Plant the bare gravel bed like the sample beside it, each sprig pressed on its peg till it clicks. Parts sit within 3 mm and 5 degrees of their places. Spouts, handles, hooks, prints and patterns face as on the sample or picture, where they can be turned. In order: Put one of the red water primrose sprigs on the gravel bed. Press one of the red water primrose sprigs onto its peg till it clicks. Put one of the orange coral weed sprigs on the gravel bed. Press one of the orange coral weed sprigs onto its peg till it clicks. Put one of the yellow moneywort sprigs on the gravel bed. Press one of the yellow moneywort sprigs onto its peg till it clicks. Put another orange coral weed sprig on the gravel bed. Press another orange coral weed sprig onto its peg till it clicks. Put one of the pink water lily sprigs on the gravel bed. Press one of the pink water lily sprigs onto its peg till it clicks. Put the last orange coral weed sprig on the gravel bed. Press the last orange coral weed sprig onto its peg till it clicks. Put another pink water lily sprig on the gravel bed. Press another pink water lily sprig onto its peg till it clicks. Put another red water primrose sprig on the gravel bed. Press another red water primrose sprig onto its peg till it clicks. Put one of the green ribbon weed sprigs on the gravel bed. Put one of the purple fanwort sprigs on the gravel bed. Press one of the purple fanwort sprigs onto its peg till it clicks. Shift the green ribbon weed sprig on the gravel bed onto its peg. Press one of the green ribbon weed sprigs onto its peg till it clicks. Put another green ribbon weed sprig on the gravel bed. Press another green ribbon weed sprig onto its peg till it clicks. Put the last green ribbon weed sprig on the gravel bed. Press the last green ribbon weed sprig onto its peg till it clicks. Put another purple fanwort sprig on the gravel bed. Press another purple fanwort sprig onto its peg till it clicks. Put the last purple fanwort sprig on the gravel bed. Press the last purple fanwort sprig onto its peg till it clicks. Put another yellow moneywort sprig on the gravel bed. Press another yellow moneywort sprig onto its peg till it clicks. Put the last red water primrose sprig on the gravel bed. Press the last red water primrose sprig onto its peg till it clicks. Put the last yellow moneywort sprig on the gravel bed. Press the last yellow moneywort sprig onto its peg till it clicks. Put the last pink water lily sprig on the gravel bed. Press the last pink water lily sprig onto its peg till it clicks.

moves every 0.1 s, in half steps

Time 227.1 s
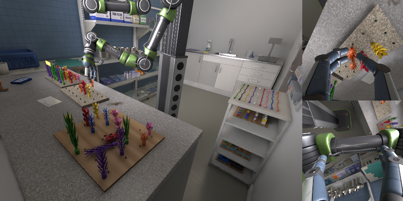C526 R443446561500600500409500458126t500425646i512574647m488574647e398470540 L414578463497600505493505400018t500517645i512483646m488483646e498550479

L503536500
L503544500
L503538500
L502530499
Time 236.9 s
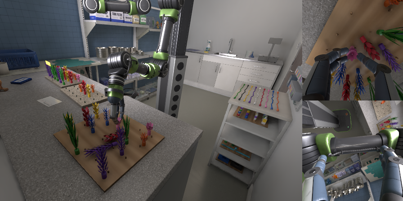C526 R443446561500600500409500458126t500425646i512574647m488574647e398470540 L475588372500600500493500400018t500518645i512483646m488483646e519554462

L500428503
L498404510
L489390522m500502500
L470392545
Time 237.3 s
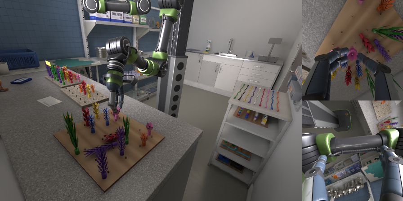C526 R443446561500600500409500458126t500425646i512574647m488574647e398470540 L474573374500600499493499400018t500518645i512483646m488483646e518553459

L452406570503502500500
L433430596503504500500t500496499i500504499m500503499
L425452610i500505499
L420474620501504502500t500495499m500504499
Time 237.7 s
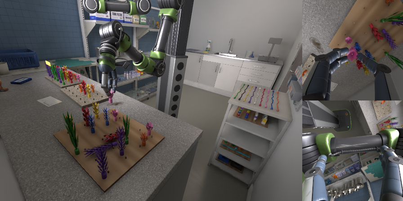C526 R443446561500600500409500458126t500425646i512574647m488574647e398470540 L463563388500600500491500400018t500518645i512483646m488483646e514553460

L418488621501506502500
L418498621504506502500
L418502621504506502500
L415504621504506502500
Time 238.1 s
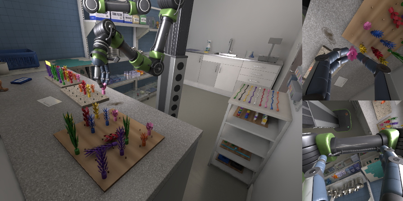C526 R443446561500600500409500458126t500425646i512574647m488574647e398470540 L450562407499600501488501401017t500518645i512483646m488484646e512553466

L415504621504508502500t500496499m500503499
L415504621t500497499i500504499m500502499
L417504622501508502500
L417504622501508502500i500503499
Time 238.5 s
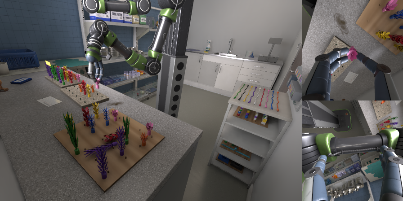C526 R443446561500600500409500458126t500425646i512574647m488574647e398470540 L436563426499600502484502401018t500518645i512483646m488484646e508553470

L417506622504508502500
L418504621504506502500
L418504621504506502500t500496499i500505499m500503500
L418504621503506503500i500504499
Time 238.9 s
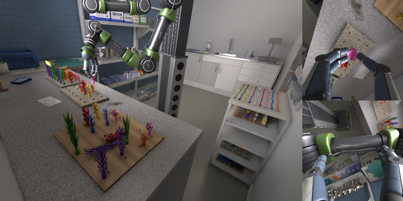C526 R443446561500600500409500458126t500425646i512574647m488574647e398470540 L423564445499600503480503402018t500518645i512483647m488484647e502551474

L417504620503506503500t500497499
L418506618501506502500
L422512613m500502499
L433526598501504502500
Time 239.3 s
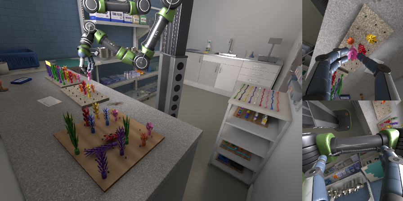C526 R443446561500600500409500458126t500425646i512574647m488574647e398470540 L410565463498600504477503403018t500518645i512483647m488484647e493548479

L446542580
L466552553t500495499i500505499m500503499
L483554530t500494498m500504498
L494546512t500496499i500504499m500503499
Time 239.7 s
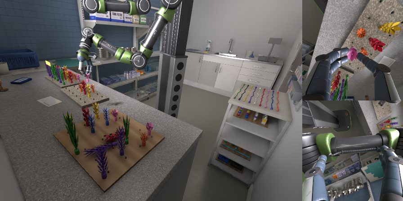C526 R443446561500600500409500458126t500425646i512574647m488574647e398470540 L404573472498600504477503403017t500518645i512483647m488484646e490547482

L501536504
L501522502
L503514500
hold
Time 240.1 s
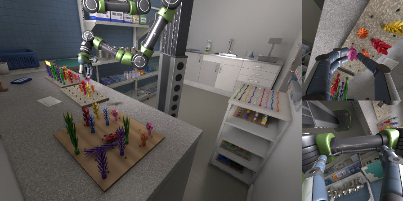C526 R443446561500600500409500458126t500425646i512574647m488574647e398470540 L403577472498600504477504403017t500518645i512483647m488484646e491548482

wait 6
L503500497
hold
hold
hold
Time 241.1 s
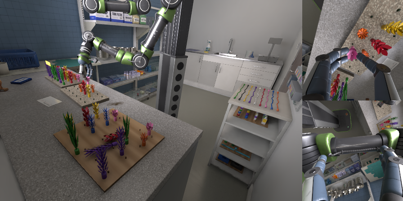C526 R443446561500600500409500458126t500425646i512574647m488574647e398470540 L404578472497600504477504403017t500518645i512483647m488484646e492548482

L504518499
L506536501
L506544501
L504540499
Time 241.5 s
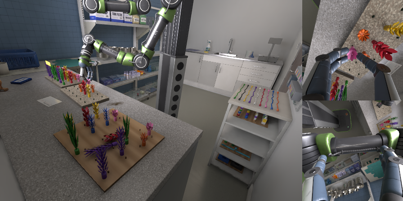C526 R443446561500600500409500458126t500425646i512574647m488574647e398470540 L404583472498600504477504403017t500518645i512483647m488484646e493548482

L503528500
L503520500
hold
L503506500
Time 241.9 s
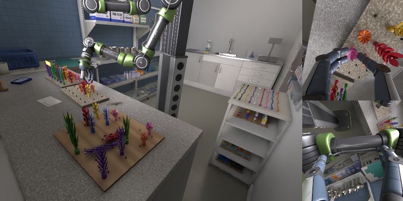C526 R443446561500600500409500458126t500425646i512574647m488574647e398470540 L404586472498600504477504403018t500518645i512483647m488484647e494549482

hold
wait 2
Lt500496499i500504499m500502500
L500500500t500499500i500502500m500501500
Lt500501500i500499500m500499500
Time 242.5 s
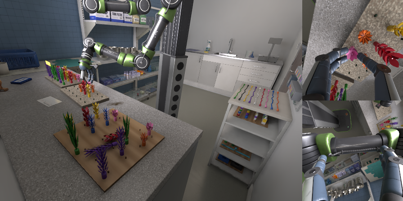C526 R443446561500600500409500458126t500425646i512574647m488574647e398470540 L404586472497600504477504403020t500519646i512482647m488483647e494549482

Lt500502500i500498500m500498500
L502492499t500503500i500497500m500497500
L502482499t500504500i500496500m500496500
L502472499i500495499m500495499
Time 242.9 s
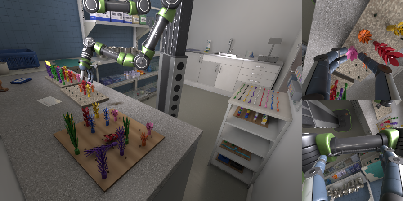C526 R443446561500600500409500458126t500425646i512574647m488574647e398470540 L404586471498600504477504403026t500523646i512479647m488480647e494549482

L503470500499500498500t500494499i500507499m500506499
L503474500497500497500t500494500i500507500m500506500
L501482502495500497500t500494500i500506500m500505500
L501488502493500498500t500495500i500506500m500505500
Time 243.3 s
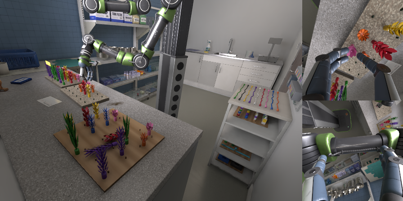C526 R443446561500600500409500458126t500425646i512574647m488574647e398470540 L404582471499600503477503403018t500518646i512483647m488484647e492548482

L501492502493500498500t500494500i500506500m500505500
Lt500494500i500506500m500505500
L503498500t500494500i500506500m500505500
L503502500t500494500i500506500m500505500
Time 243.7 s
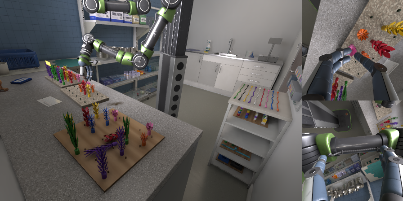C526 R443446561500600500409500458126t500425646i512574647m488574647e398470540 L404581472499600500477500403005t500512646i512490647m488489647e491548483

L503504500t500494500i500506500m500505500
L503506500t500495500m500505500
L503506500t500497499i500503499m500502499
L502508499t500494497i500506497m500505498
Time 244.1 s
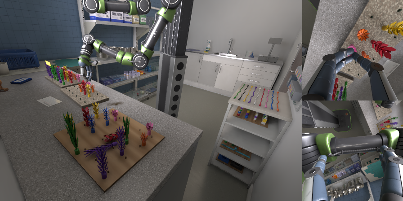C526 R443446561500600500409500458126t500425646i512574647m488574647e398470540 L404582472500600500477500403000t500506646i512495647m488494647e492548483

L502510499t500493497i500507497m500506498
L503514500t500490495i500509496m500508497
L504520502t500496499i500504499m500503499
L504524502t500499500i500502500m500501500
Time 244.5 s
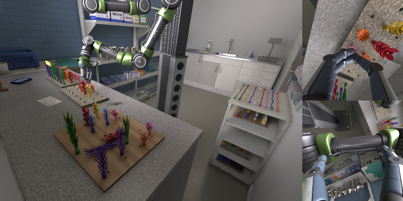C526 R443446561500600500409500458126t500425646i512574647m488574647e398470540 L403583472499600500477500403000t500504644i512497646m488496646e492548483

L505528503t500496498i500504499m500503499
L504530502t500492496i500506497m500506497
Lt500491496i500507497
Lm500506497
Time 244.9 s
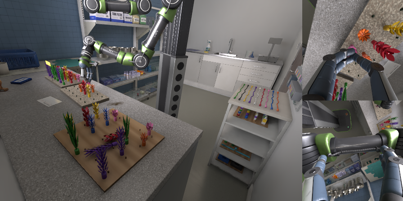C526 R444446562500600500409500458126t500425646i512574647m488574647e398470540 L404584472499600500477499403000t500504644i512497645m488497645e492548483

hold
hold
hold
L504510502t500494497i500505498m500503498
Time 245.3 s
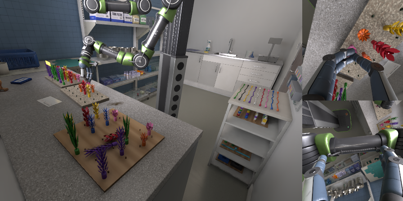C526 R443446561500600500409500458126t500425646i512574647m488574647e398470540 L403584472499600499477499403000t500504644i512497645m488497645e492548483

L504492502t500505500i500494500m500493500
L506470501t500518501i500484501m500484501
L511448494t500522502m500480502
L528430474500498500500i500483502
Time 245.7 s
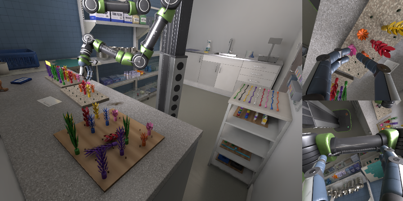C526 R442446561500600500409500458126t500425646i512574647m488574647e398470540 L404580471500600500477500403021t500521645i512484646m488481646e491548483

L548430451500494500500i500489501
L570448425500490500500m500496500
L582470405500488500500
L592488391500484500500
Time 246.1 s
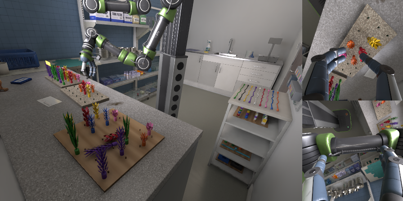C526 R443446562500600500409500458126t500425646i512574647m488574647e398470540 L414572460499600500482500402033t500526645i512475647m488476647e496550480

L595500386499482498500
L598504386499480498500
L599506388499480498500
L599506388500478500500
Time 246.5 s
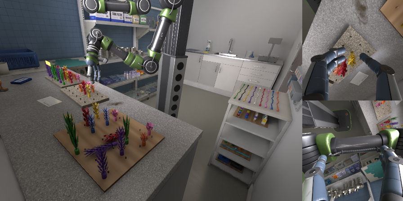C526 R443446561500600500409500458126t500425646i512574647m488574647e398470540 L429572442500600500492500400034t500526645i512475647m488475647e506553475

L598506389500476500500
L597506388500476500500
L598506386499474498500
L598508386499474498500
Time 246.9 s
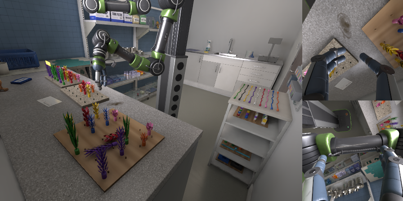C526 R443446561500600500409500458126t500425646i512574647m488574647e398470540 L444573424500600501506501400034t500526645i512475647m488475647e514554473

L597508388499474498500
L597506388497474500500
L598506386497474500500
L598506386497474500500
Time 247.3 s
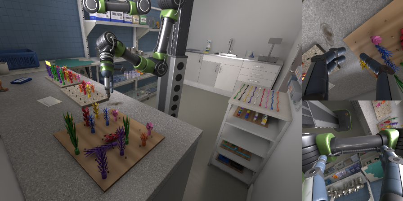C526 R443446561500600500409500458126t500425646i512574647m488574647e398470540 L459575406499600501520501402034t500526645i512475647m488475647e518555471

L598506389499474498500
L597506388499474498500
L597506388499474498500
L597506388499476498500
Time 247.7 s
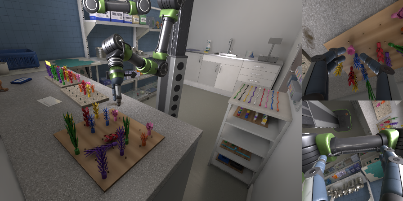C526 R443446561500600500409500458126t500425646i512574647m488574647e398470540 L474576388500600501533501406034t500526645i512475647m488475647e519554466

L598506386499476498500
L599506388497478500500
L598506389497480500500
L595506392497482500500
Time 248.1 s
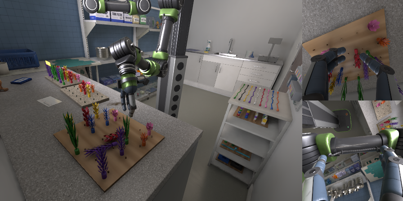C526 R443446561500600500409500458126t500425646i512574647m488574647e398470540 L489577370500600500544501410034t500526645i512475647m488475647e518553458

L592504394499484498500
L585504405500486500500
L574506417500488500500
L554516440
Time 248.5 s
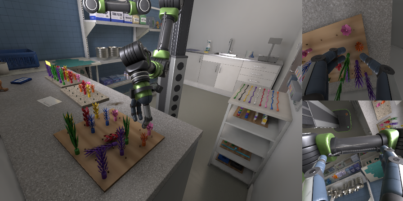C526 R443446561500600500409500458126t500425646i512574647m488574647e398470540 L502578354500600501551501414034t500526645i512475647m488475647e519550448

L535526464
L517528483497498500500
L509524495
L503516500
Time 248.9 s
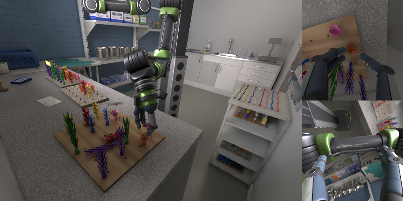C526 R443446561500600500409500458126t500425646i512574647m488574647e398470540 L505583351500600500552500415034t500526645i512475647m488475647e520549446

L503510503
hold
hold
hold
hold
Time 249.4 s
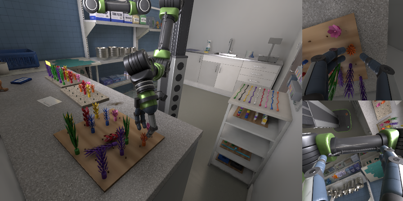C526 R443446561500600500409500458126t500425646i512574647m488574647e398470540 L505584351500600500552500415034t500526645i512475647m488475647e520549446

hold
hold
L500498503
L498496504
hold
hold
L501498504
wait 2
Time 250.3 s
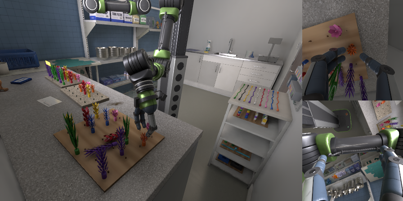C526 R443446561500600500409500458126t500425646i512574647m488574647e398470540 L505584351500600500552500415034t500526645i512475647m488475647e520549446

L500508503
L500518503
L500528503
L500532503t500496500i500505500m500504500
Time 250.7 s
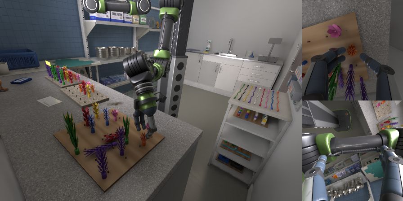C526 R443446561500600500409500458126t500425646i512574647m488574647e398470540 L505586351500600500552500415034t500526645i512475647m488475647e520550447

L500528503t500495500m500505500
L500520503i500505500m500505500
Lt500495500i500505500m500505500
L501504502t500495500i500505500m500505500
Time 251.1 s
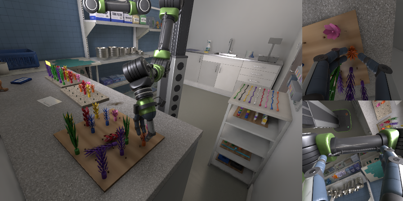C526 R443446561500600500409500458126t500425646i512574647m488574647e398470540 L504590351500600500552500415024t500521645i512480647m488480647e520550448

Lt500499500i500502500m500501500
Lt500496498i500504498m500503498
Lt500495498i500504498m500503498
Lt500493498i500505498m500505499
Li500505499
Lt500495499
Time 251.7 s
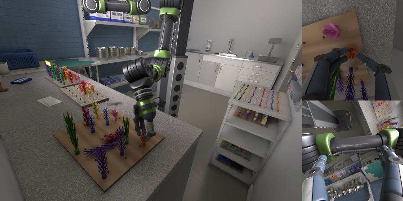C526 R443446561500600500409500458126t500425646i512574647m488574647e398470540 L504590351500600500552500415019t500519645i512482646m488482646e520550448

L501498504
L501486504
L499472506
L493448511t500497499i500503499m500502499
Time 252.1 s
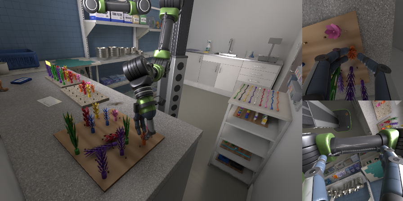C526 R443446561500600500409500458126t500425646i512574647m488574647e398470540 L504588351500600500552500415019t500519645i512483646m488483647e520550448

L485432523500502500500
L467424545500504500500
L450426569500508500500
L431438593501512502500
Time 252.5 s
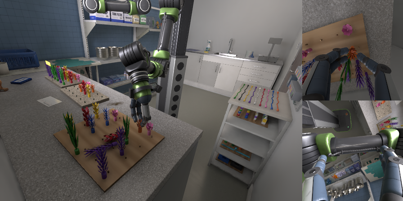C526 R443446561500600500409500458126t500425646i512574647m488574647e398470540 L499577358500600500550500413019t500519645i512483646m488483646e519550449

L420456607501514502500t500496499i500504499m500503499
L411472616501518502500t500495499m500504499
L408486621503520500500
L408492624504522502500
